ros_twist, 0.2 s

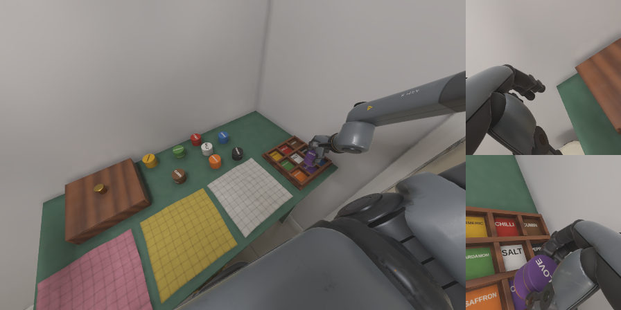R 351 -512 896, 0 1 -100, 82 -58 -1, 44, tips 17 16 123, 26 78 125, 6 77 124, -14 43 56. L 420 438 1059, 0 -1 -100, -96 -26 0, 96, tips 17 13 122, 29 -106 123, 6 -107 125, -18 -107 121. Base. Head -26 49. Camera 120 -34 1378, 59 -29 -75, -44 -90 0

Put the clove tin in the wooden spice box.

right_twist: {linear: {x: -0.020, y: -0.040, z: -0.075}, angular: {x: -0.02, y: 0.01, z: -0.02}}
right_gripper: {position: 0.029}
right_thumb: {thumb_x: 0.000, thumb_y: 0.000, thumb_z: 0.000}
right_index: {index_x: 0.000, index_y: 0.000, index_z: 0.000}
right_middle: {middle_x: 0.000, middle_y: 0.000, middle_z: 0.000}
right_ring: {ring_x: 0.000, ring_y: 0.000, ring_z: 0.000}
left_twist: {linear: {x: 0.000, y: 0.000, z: 0.000}, angular: {x: 0.00, y: 0.00, z: 0.00}}
left_gripper: {position: 0.096}
left_thumb: {thumb_x: 0.000, thumb_y: 0.000, thumb_z: 0.000}
left_index: {index_x: 0.000, index_y: 0.000, index_z: 0.000}
left_middle: {middle_x: 0.000, middle_y: 0.000, middle_z: 0.000}
left_ring: {ring_x: 0.000, ring_y: 0.000, ring_z: 0.000}
cmd_vel: {linear: {x: 0.000, y: 0.000}, angular: {z: 0.00}}
head: {pan: 0.00, tilt: 0.00}
